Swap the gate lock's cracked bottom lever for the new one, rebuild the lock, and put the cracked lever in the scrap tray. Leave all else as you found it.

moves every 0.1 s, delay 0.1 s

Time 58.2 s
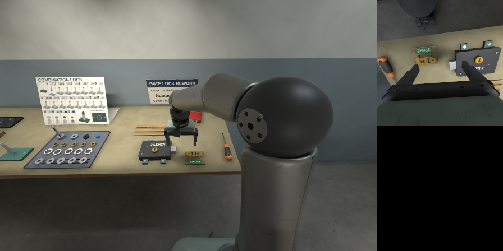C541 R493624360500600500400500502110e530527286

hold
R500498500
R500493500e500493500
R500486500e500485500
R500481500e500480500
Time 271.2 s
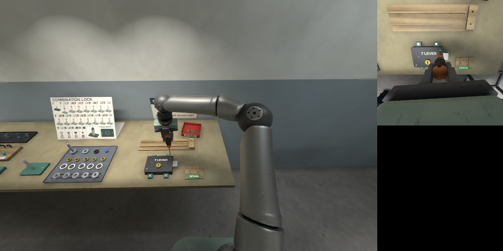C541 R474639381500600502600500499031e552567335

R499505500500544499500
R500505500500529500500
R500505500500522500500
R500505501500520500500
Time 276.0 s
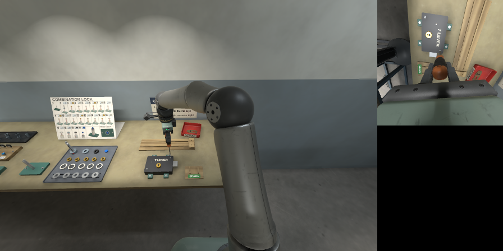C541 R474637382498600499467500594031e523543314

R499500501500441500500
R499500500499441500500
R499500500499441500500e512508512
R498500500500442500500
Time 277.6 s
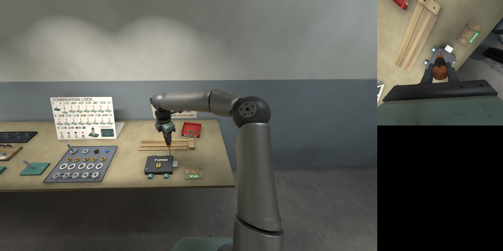C541 R473637381502600502571500429031e545558330

R501500500500442501500
R501500500500441501500e514517510
R501500500500441500500
R501501500500442500500e510519510
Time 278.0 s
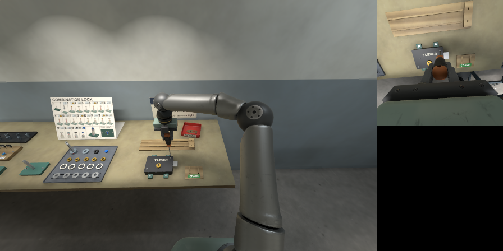C541 R474637381499600502599500511031e551565334

R501501500500444500500
R501505501500457500500
R500509500500473500500
R500507500500487500500
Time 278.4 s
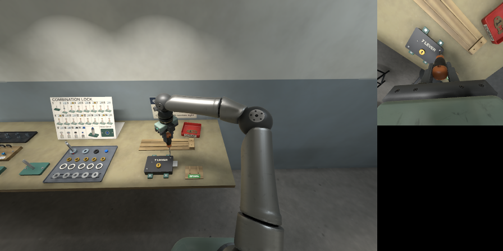C541 R474638381498600501567500574031e555572337

hold
hold
hold
R500505500500525500500e497497499
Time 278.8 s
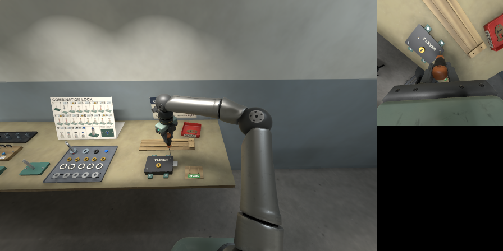C541 R474639381498600501562500579031e555573338

R499505500500550500500e494489495
R499505499500559499500e490484493
R499505499500560499500e489483492
R499505500500561500500e488484491
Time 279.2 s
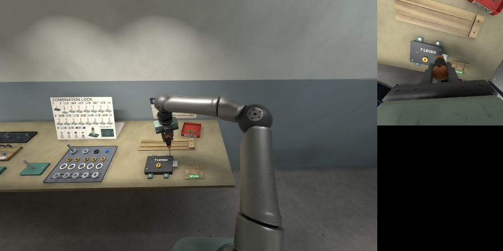C541 R474639381500600502599500510031e552567335

R499505500500561500500e486484491
R499505500500560500500e485486492
R499505501500560500500e485487492
R499505501500560500500e485488493
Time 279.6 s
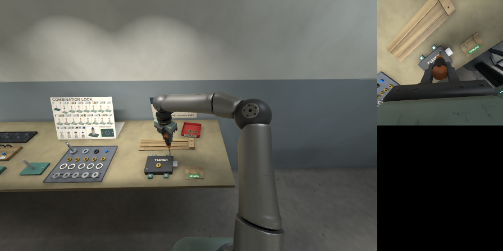C541 R473638381501600502570500429031e546560331

R499505501500561500500e485489493
R499505501500561500500
R499505502500560500500
R500505502500560500500
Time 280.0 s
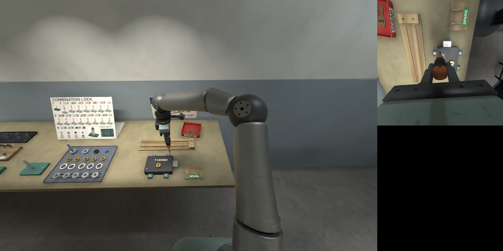C541 R473639381502600500499500400031e541556328

R501505501500560500500e488492493
R501505501500561500500e489493494
R501505501500561500500e488493493
R501505501500561500500e487493492
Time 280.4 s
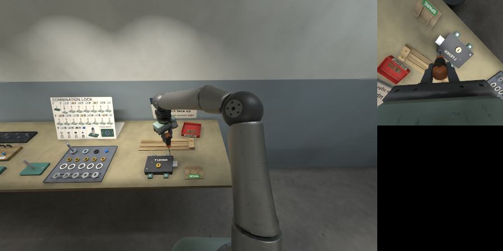C541 R473639382501600498421500439031e535552325

R501505501500561500500e487493492
R501505501500561500500e488493492
R501505500500559500500
R501505500500546500500
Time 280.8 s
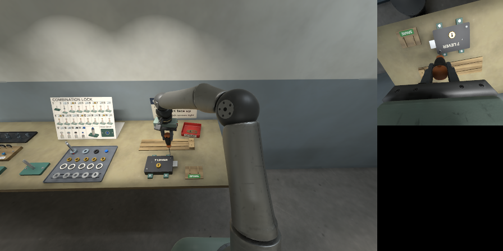C541 R474639382500600498405500531031e529548320

R499500501500486500500
R499500501
hold
hold
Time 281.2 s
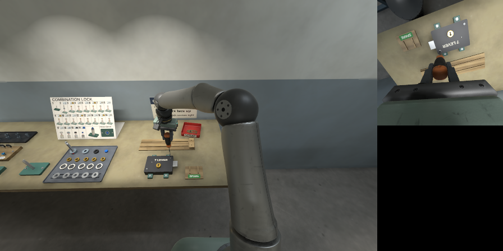C541 R474639382500600497402501520031e529548320

hold
R500494500
R500488500
R500483500
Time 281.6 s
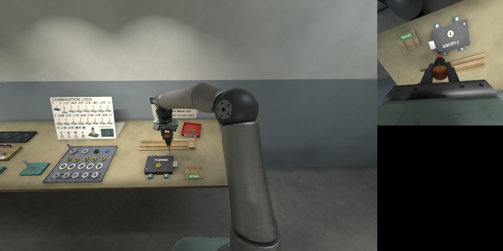C541 R474639382500600497402500519031e530548319

R499478499500498500500
R494478496500488500500
R488497492500476500500e502503503
R479500487500461500500
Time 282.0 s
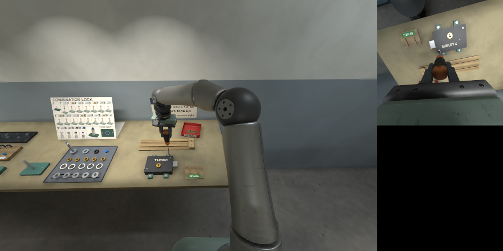C541 R472632381500600498400500506031e529546318

R474497482500450500500
R470498480500445500500
R470499480499443500500
R471500480500442500500e495511511
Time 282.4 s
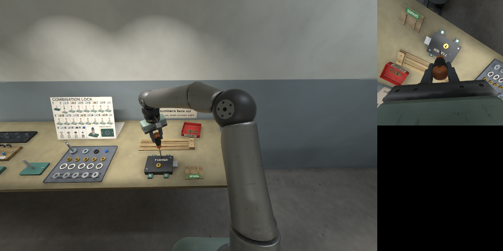C541 R460631373501600499424500435031e528548320

R470502481500443500500
R472503481500444500500
R472504481500447500500
R478504485500458500500
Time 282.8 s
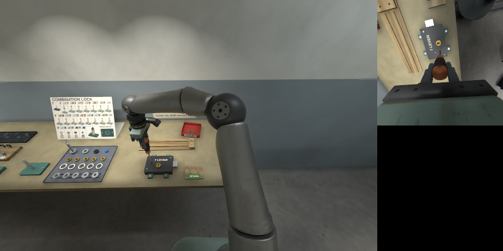C541 R447632365502600500500500400031e525553324

R485502490500471501500e496509507
R493501495500485501500
hold
hold
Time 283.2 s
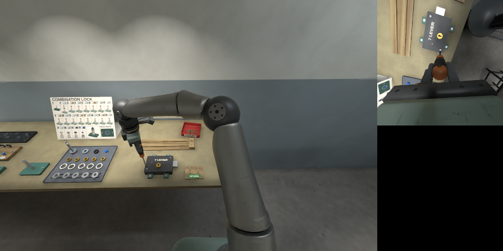C541 R442633361501600501536501407031e523557327

R500500500
hold
R500504500500500499500
R500508500
R499509499
R499508499
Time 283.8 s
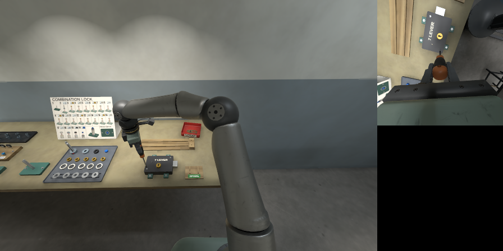C541 R442635361502600501536500407031e522557327

R500507500
R501507501500504500500
R500505501500523500500
R500506501500545500500
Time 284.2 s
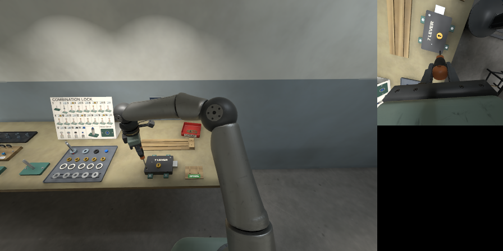C541 R441637361502600501529500404031e521557327

R500506501500555500500e492493492
R501506501500557500500e492494493
R501506501499557500500e492493491
R501506501500557500500e491493490
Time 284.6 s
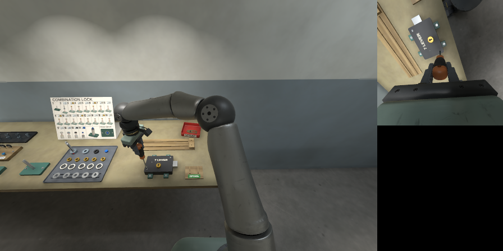C541 R441638362502600499460500408031e518555324

R500506500500557500500e491493490
R501506500500557500500e491493490
R501506500500557500500e491493490
R501506500499557500500
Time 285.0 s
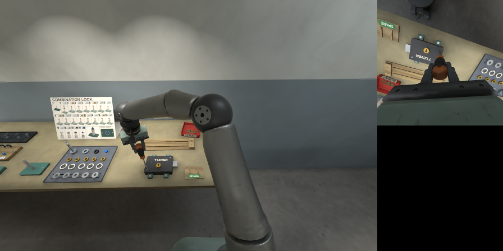C541 R441637362501600498405500470031e515551319

R501506500499557500500
R501506499500557500500
R501506498500557500500
R500506499500557500500
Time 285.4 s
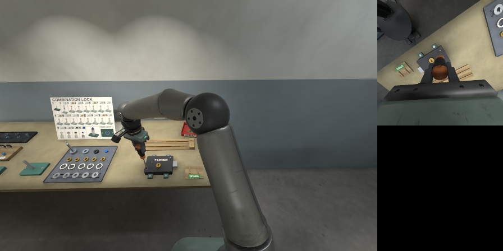C541 R442638362499600498415500553031e511547314

R500506499500557500500e492496491
R500506499500557500500
R500506499500557501500
R500506499500553500500
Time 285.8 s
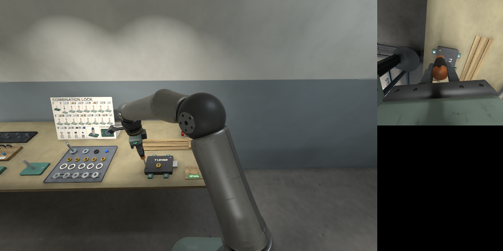C541 R442638362498600500484500599031e507545308

R500506499500533500500
R500505499500512500500
hold
hold
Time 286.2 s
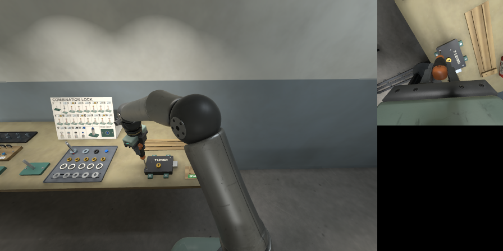C541 R442638361498600501534500594031e504543305

R500499500499498500500
R501493500499493500500
R501493500500483500500
R501497501500471500500
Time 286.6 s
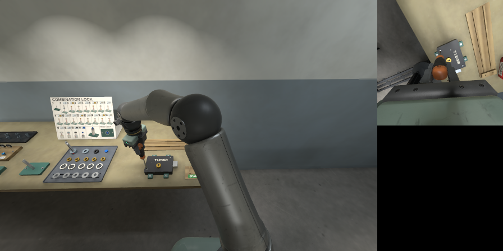C541 R443636361498600500530500596031e505543304

R499501501499457500500
R499501502500447500500e511505514
R499500501500443501500
R500500501499442501500
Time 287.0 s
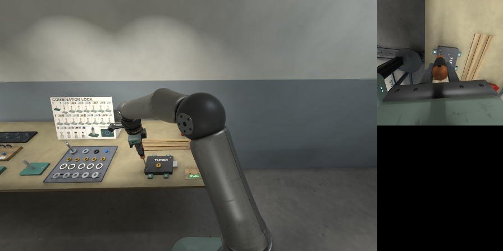C541 R442636362499600499469500595031e508544308

R499500500499441500500
R499500500500441500500
R499500500500442500500e509509514
R499500500500442500500
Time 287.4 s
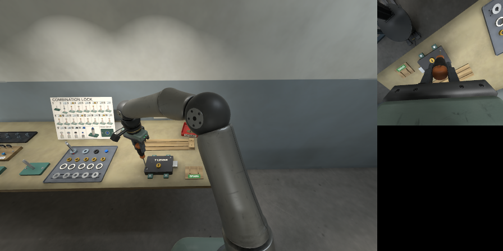C541 R442636362500600498403500524031e513548316

R499500500500442500500
R498500499499441500500
R499500499499441500500e508510514
R499500499500442500500
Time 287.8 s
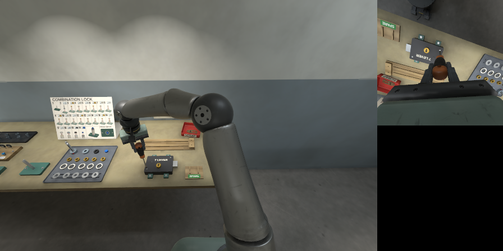C541 R441636362502600498420500440031e517552321

R500500499500441500500
R500500499500441500500e510510512
R501501499500442500500
R500500499500442500500
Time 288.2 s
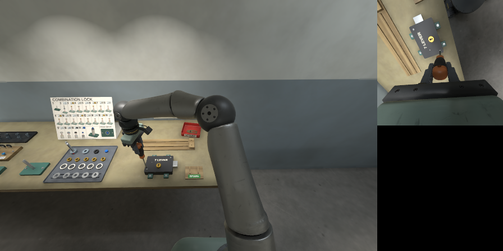C541 R442636361503600500497500400031e521556326

R500500499499441500500
R501500499499441500500e511513513
R501500499500442500500
R501500499500442500500
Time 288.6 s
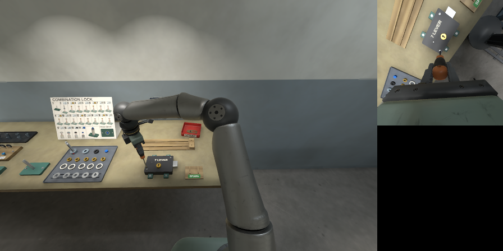C541 R442636361502600501576500435031e525561331

R501500499500441500500e511515512
R502500501500441500500
R501500501499441500500
R501500500499442500500e508517512
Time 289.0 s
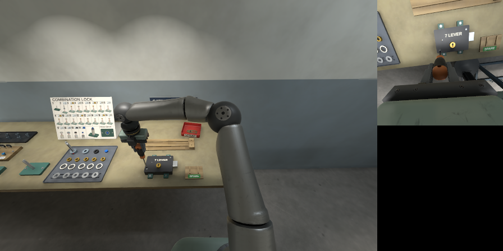C541 R442636361500600502598499519031e529567336

R501500501500442500500
R501501501500444500500
R500505500499457500500e504517509
R500510500499477500500
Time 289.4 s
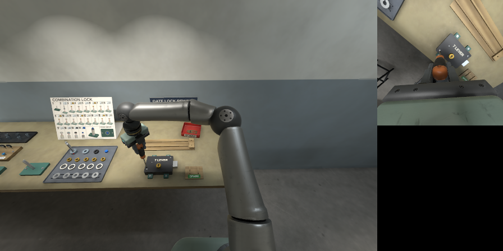C541 R443636361499600501557500582031e531573339

R500507500500512500500
R500505499500543500500
R499505499500557500500e495486491
R499504499500559500500e493486491
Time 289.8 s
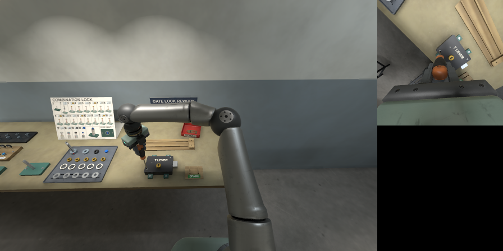C541 R442638361498600501566500575031e531573339

R499504499500560499500e491485490
R499504500500560499500e490485490
R499504500500560500500e490485489
R499504500500560500500e489486489
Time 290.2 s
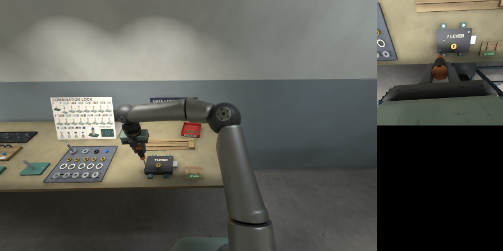C541 R442638361500600502600500496031e528566335

R499504500500560499500e489488489
R499504501500560499500e488488489
R500504501500560500500e489489489
R500504501500561500500e489490489
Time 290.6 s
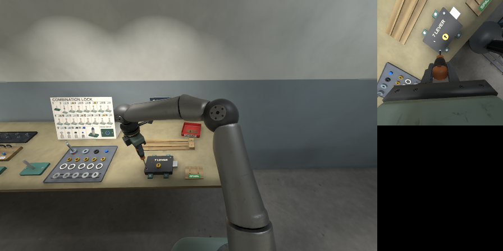C541 R441638361502600502560500420031e523560330

R500504501500561499500e488490489
R500504501499560499500e489491489
R501504501499560500500e490491489
R501504501500560500500e491491489
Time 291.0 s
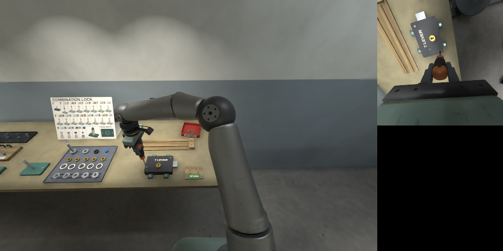C541 R441638362502600499463500407031e518554324

R500504500500560499500e490492490
R501504500499560499500e490493489
R501504500499560500500e491492488
R501504500500560500500e492492489
